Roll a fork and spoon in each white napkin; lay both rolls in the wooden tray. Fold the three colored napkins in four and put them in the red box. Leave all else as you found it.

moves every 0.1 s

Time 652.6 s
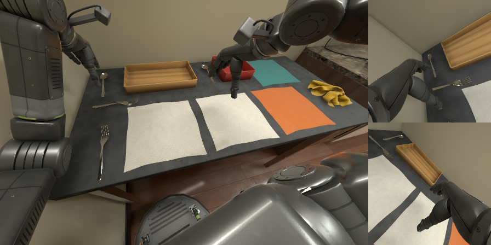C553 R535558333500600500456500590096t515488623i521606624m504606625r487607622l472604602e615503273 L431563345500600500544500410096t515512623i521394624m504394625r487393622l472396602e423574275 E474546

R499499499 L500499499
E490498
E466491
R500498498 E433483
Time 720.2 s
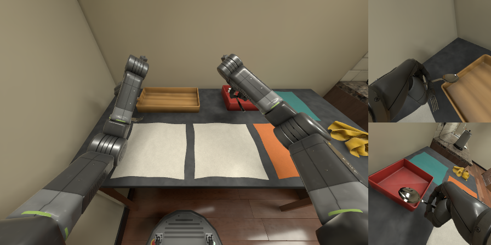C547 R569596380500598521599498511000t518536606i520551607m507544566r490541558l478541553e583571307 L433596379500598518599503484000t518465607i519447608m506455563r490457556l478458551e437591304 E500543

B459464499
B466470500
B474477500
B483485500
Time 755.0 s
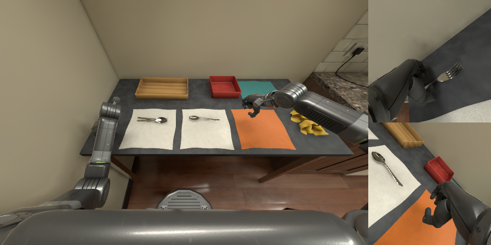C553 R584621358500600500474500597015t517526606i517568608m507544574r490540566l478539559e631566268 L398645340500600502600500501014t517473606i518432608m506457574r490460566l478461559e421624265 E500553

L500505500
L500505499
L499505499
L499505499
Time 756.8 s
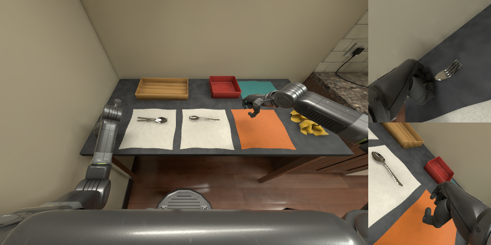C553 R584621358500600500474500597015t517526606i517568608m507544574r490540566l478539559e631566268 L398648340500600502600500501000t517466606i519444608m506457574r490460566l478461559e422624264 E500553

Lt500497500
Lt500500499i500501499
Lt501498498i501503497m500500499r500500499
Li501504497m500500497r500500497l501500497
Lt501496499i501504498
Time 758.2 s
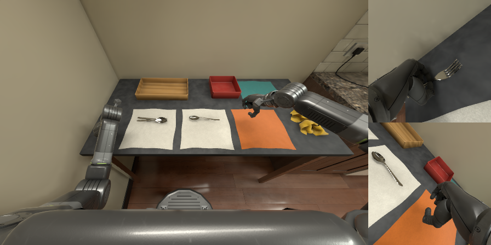C553 R584621358500600500474500597015t517526606i517568608m507544574r490540566l478539559e631566268 L398648340500600502600500501000t518464606i519447608m506456565r490459559l479459553e421624264 E500553

L500496500
L500492500
L500489500
L500489500
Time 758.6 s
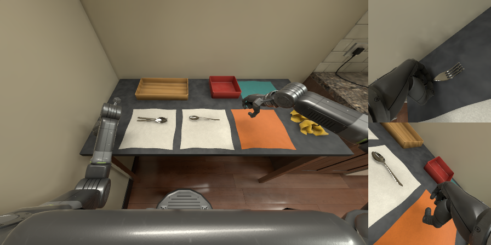C553 R584621358500600500474500597015t517526606i517568608m507544574r490540566l478539559e631566268 L398646340500600502600500501000t517464606i519448608m506456565r490459559l479459553e421624264 E500553

L500490500t501496498i501505497m500499500r500499500
L500490500t501495498r500499499l500499499
L499489500m500499499
L499489500
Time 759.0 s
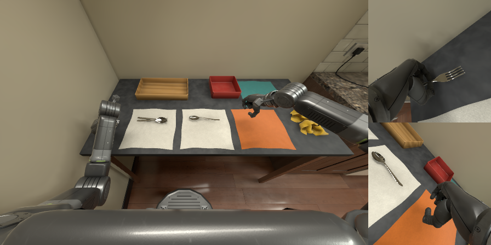C553 R584621358500600500474500597015t517526606i517568608m507544574r490540566l478539559e631566268 L398642340500600502600500501000t517464607i520448608m506455564r490458558l478459552e421623266 E500553

Lm500500498r499499498l500500499
L500497499
L500499499
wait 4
L500500500
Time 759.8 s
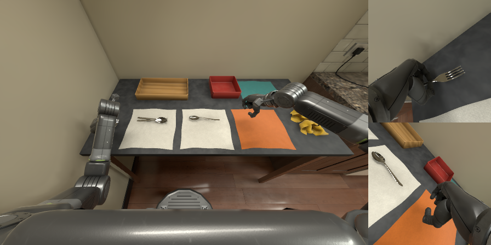C553 R584621358500600500474500597015t517526606i517568608m507544574r490540566l478539559e631566268 L399641340500600502600500501000t517464607i520448608m506455563r490458556l478459551e421623267 E500553

hold
hold
hold
R500499499 L504491502500503499500
R501499500 L508483504500507498500
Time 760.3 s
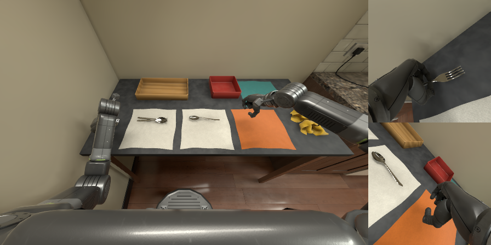C553 R584621358500600500474500597015t517526606i517568608m507544574r490540566l478539559e632566268 L400639341500600501600500498000t517464607i520448608m506455563r490458556l478459551e421623267 E500553

R502499500 L511479506500509497500e508498510
R502499500 L512480506499509497500e517500512
R502498499 L513483507499509497500e519500512
R502498499 L514486507500509498500e515499509
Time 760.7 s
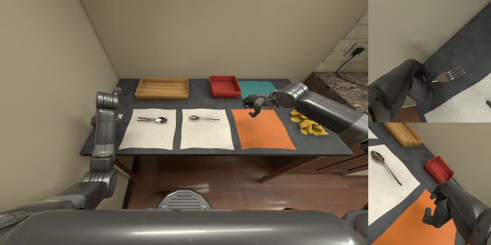C553 R585621358500600500474500597015t517526606i517568608m507544574r490540566l478539559e631566267 L405632344504600500599496486000t517464607i520448608m506455563r490458556l478459551e426622271 E500553

R502498499 L516490507501510498500
R502499499 L518492506501510498500
L520493506501511498500
R501499499 L522493507501511499500
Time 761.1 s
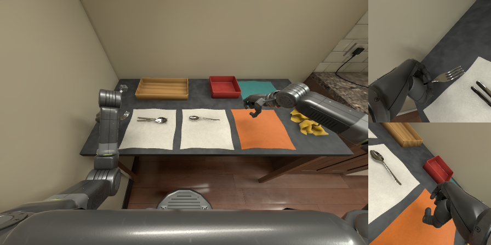C553 R585621358500600500474500597015t517526606i517568608m507544574r490540566l478539559e632566267 L413629347507600501596494472000t517464607i520448608m506455563r490458556l478459551e429622273 E500553

R502499500 L524494508502512499500
R503499500 L527494508502512498500
R502498499 L530494508502513498500
R502498499 L531494508502513498500
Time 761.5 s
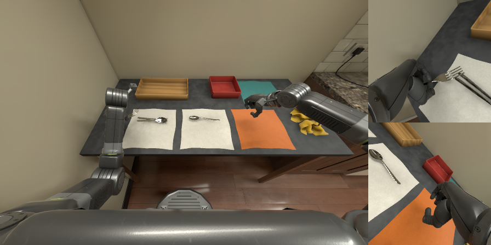C553 R587621358500600500474500597015t517526606i517568608m507544574r490540566l478539559e632566266 L424627350508600502590493456000t517464607i520448608m506455563r490458556l478459551e432622274 E500553

R502498499 L533495508502514498500
R502499499 L535495508501514498500
R502499499 L537494509502514498500
R502499499 L540494509502515498500
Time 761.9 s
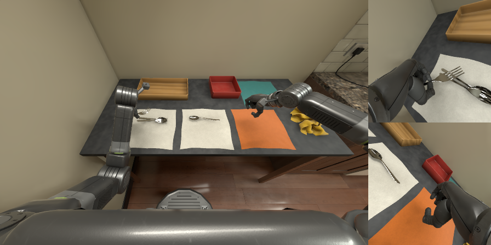C553 R588621358500600500474500597015t517526606i517568608m507544574r490540566l478539559e632566266 L438625354511599502579492440000t517464607i520448608m506455563r490458556l478459551e437622276 E500553

R503498499 L542495509502516498500e512498506
R503498499 L542496509502516498500t502494497l500500499e511498506
R503498499 L543497509502516497500
R502498499 L544497509502516497500
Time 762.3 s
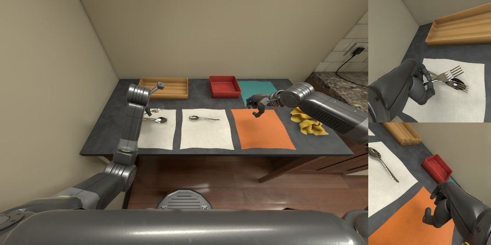C553 R589621358500600500474500597015t517526606i517568608m507544574r490540566l478539559e632565265 L455624358514599501564492424000t518464607i520448608m506455563r490458556l478459551e442621278 E500553

R502498499 L544497508502516498500e505495508
R503499499 L544497508502516498500e494492512
R503499499 L542498508502516498500e488489514
R502499499 L541499508502515497500e489488515
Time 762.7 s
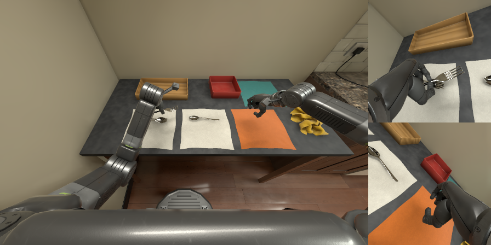C553 R590621358500600500474500597015t517526606i517568608m507544574r490540566l478539559e632565265 L471623361516599500548493413000t518464607i520448608m506455563r490457556l478459551e442618283 E500553

R502498499 L540499507502513497500e492487516
R503499499 L541499507502510498500e494485518
R504498499 L541500507502509498500e497484519
R504498499 L540500507502509498500e499483519
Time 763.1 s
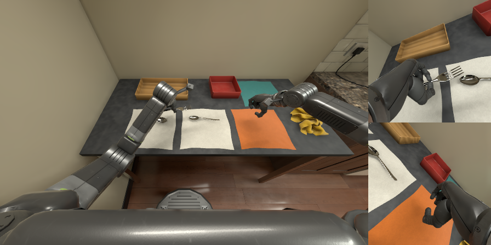C553 R592621358500600500474500597015t517526606i517568608m507544574r490540566l478539559e633565264 L490624365518598500532494406000t518464607i520448608m506455563r490457556l478459551e439612290 E500553

R504498499 L539501507502509498500e501482519
R503498499 L538501507502508498500e507484516
R503499499 L537502506502508498500e515489511
R503499499 L536501505502508498500
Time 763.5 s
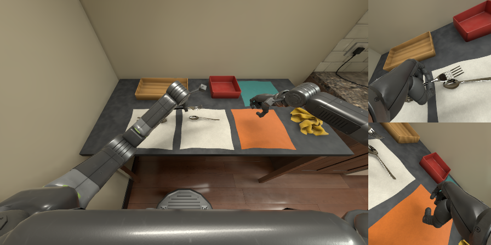C553 R594621358500600500474500597015t517526606i517568608m507544574r490540566l478539559e633564264 L503625367520598500523496403000t518464607i520448608m506455563r490457556l478459551e442606296 E500553

R503499499 L534501504502507498500
R502498499 L532501504502507498500
R502498499 L530503503502507498500
R501498499 L528503503502507498500e513491506
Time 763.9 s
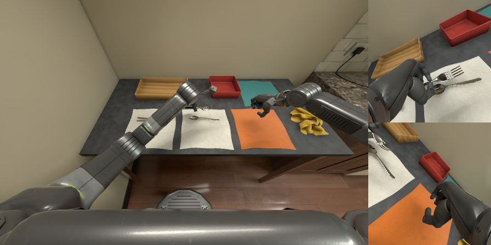C553 R595621358500600500474500597015t517526606i517568608m507544574r490540566l478539559e633564263 L518626369522597500511497401000t518464607i520448608m506455563r490457556l478459551e450604297 E500553

R501498499 L526503502502506498500e508487510
L523502502502506499500e505485511
R500499498 L521503500502506499500e505487510
L520503500501506499500e505487509
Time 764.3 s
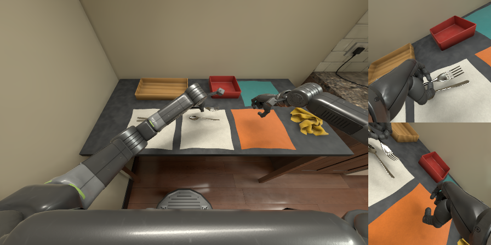C553 R596621358500600500474500597015t517526606i517568608m507544574r490540566l478539559e633564263 L527628370523597500503500400000t518464607i520448608m506455563r490457556l478459551e452599301 E500553

L518506500501504499500e506487508
L517509499e507488507
L515513499e508490505
L513516499e508492504
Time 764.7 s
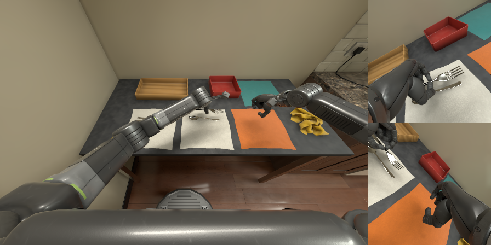C553 R596621358500600500474500597015t517526606i517568608m507544574r490540566l478539559e633564263 L534633371524597500501500400000t518464607i520448608m506455563r490457556l478459551e455595304 E500553

L507511499e506495502
hold
L499499499
hold
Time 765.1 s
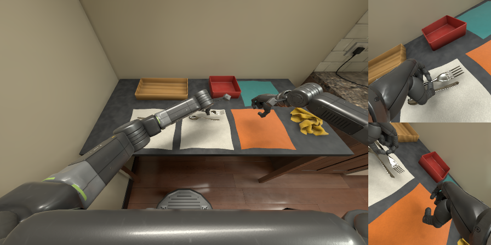C553 R596621358500600500474500597015t517526606i517568608m507544574r490540566l478539559e633564263 L536635371524597500501500400000t518464607i520448608m506455563r490457556l478459551e456594304 E500553

hold
hold
hold
L499498499
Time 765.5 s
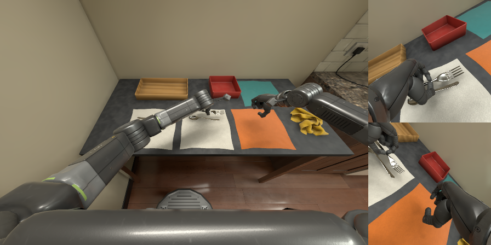C553 R596621358500600500474500597015t517526606i517568608m507544574r490540566l478539559e633564263 L536635371524597500501500400000t518464607i520448608m506455563r490457556l478459551e456594304 E500553

hold
hold
L499503499
L499508499e499498501
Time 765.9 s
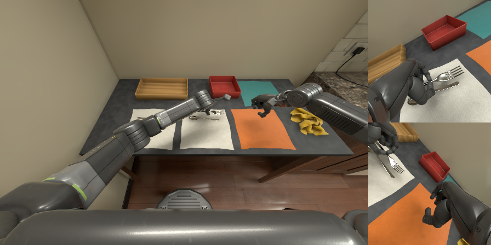C553 R596621358500600500474500597015t517526606i517568608m507544574r490540566l478539559e633564263 L536636371524597500501500400000t518464607i520448608m506455563r490457556l478459551e456594304 E500553

L498511499e499497502
L498510500e499497502
L499511499e500498501
L499511499e501498501
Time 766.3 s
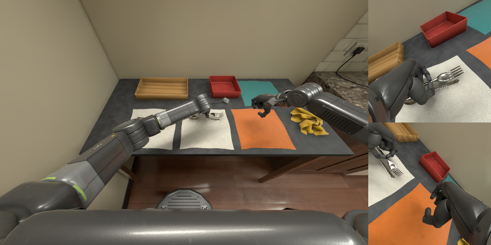C553 R596621358500600500474500597015t517526606i517568608m507544574r490540566l478539559e633564263 L536641371524597500501500400000t518464607i520448608m506455563r490457556l478459551e455593305 E500553

L499506499
hold
hold
L499499499
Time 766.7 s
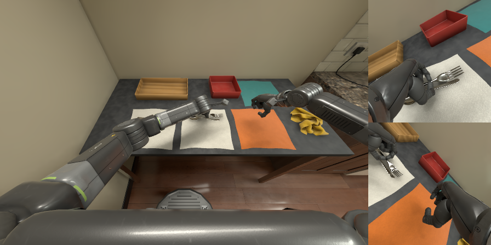C553 R596621358500600500474500597015t517526606i517568608m507544574r490540566l478539559e633564263 L536642371524597500501500400000t518464607i520448608m506455563r490457556l478459551e455593305 E500553

L499501499
L499503499e501496502
L499505499e500495502
L499504500e500494503
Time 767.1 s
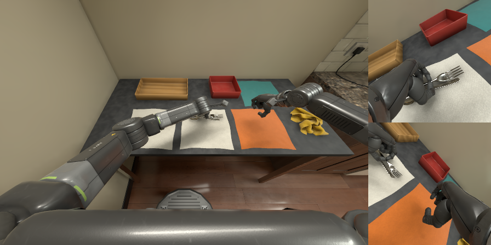C553 R596621358500600500474500597015t517526606i517568608m507544574r490540566l478539559e633564263 L536644371524597500501500400000t518464607i520448608m506455563r490457556l478459551e455592306 E500553

L499505499e501496502
L499504499e501496502
L499502499e501497501
hold
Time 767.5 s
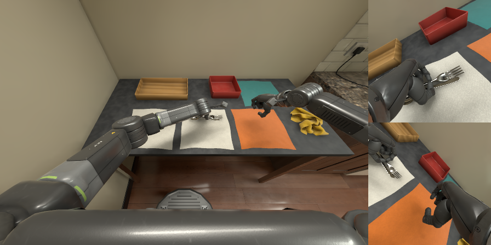C553 R596621358500600500474500597015t517526606i517568608m507544574r490540566l478539559e633564263 L536646371524597500501500400000t518464607i520448608m506455563r490457556l478459551e455590306 E500553

L499499499
hold
hold
Lt501497498i500502499
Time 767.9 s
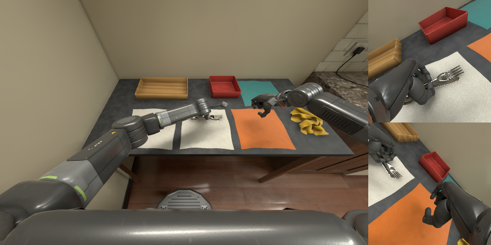C553 R596621358500600500474500597015t517526606i517568608m507544574r490540566l478539559e633564263 L536646371524597500501500400000t518464607i520448608m506455563r490457556l478459551e455590306 E500553

Lt499500500i500501500
Lt500501500i500499500
Lt500502500i500498500
Lt500503500i500497500
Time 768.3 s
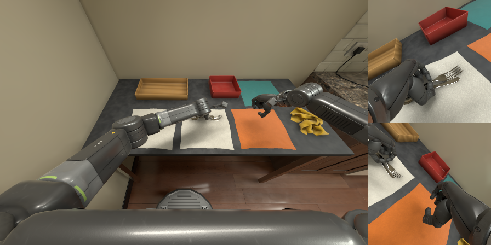C553 R596621358500600500474500597015t517526606i517568608m507544574r490540566l478539559e633564263 L536646371524597500501500400000t518465607i520447608m506455563r490457556l478459551e455590306 E500553

Lt500504500i499494500m500500502r500501501l500501501
Lt500508501i499489500m500501505r500500503l501501503
Lt499508500i498489500m500502507r500501504l501503504
Lt500504500m500501507r500501507l501501505
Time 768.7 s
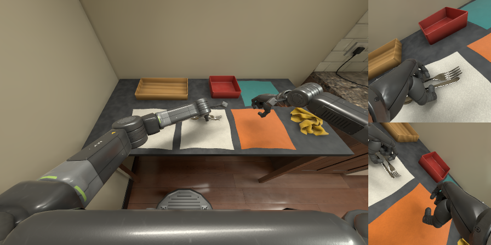C553 R596621358500600500474500597015t517526606i517568608m507544574r490540566l478539559e633564263 L536646371524597500501500400013t517474607i518435608m506457569r490459560l478461554e455590306 E500553

Lt500500499m500500506
Lr500501505l501501503
Lr500500502l500500502
Lr500500502l500500502
Li500500499
